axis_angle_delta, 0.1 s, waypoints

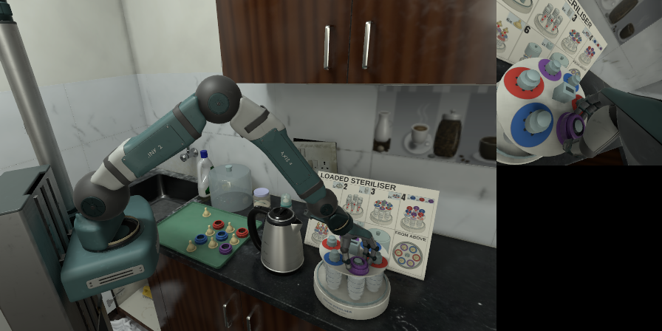R 659 -177 176, -3 -19 -98, 100 -4 -2, 47, tips 14 16 124, 24 78 125, 6 79 126. Base. Camera 164 -662 752, 33 86 -38, 92 -38 -7

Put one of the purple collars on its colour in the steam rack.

position: -0.1 0.0 -0.4; rotation: 0.36 -0.57 0.74 0.1; gripper: 3.4; thumb: 0.1 1.1 -0.1; index: -0.1 -0.5 -0.1; middle: 0.0 -0.5 -0.2
base: 0.0 0.0 0.0
